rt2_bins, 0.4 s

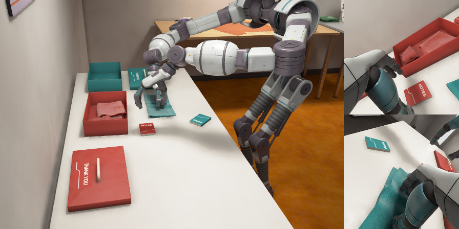R 730 21 25, 1 2 -100, 16 99 2, 72, tips 21 12 153, 30 105 155, 6 105 154. L 840 258 148, 0 0 -100, -99 12 0, 93, tips 21 -1 153, 30 -114 155, 6 -115 155. Base. Camera 1205 1530 789, -30 -83 -47, -94 33 2

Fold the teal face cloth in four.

0 128 128 128 128 128 128 72 128 124 127 128 132 127 128 131 128 128 128 128 128 128 128 56 128 128 128 128 128 128 128 128 128 128 128 128
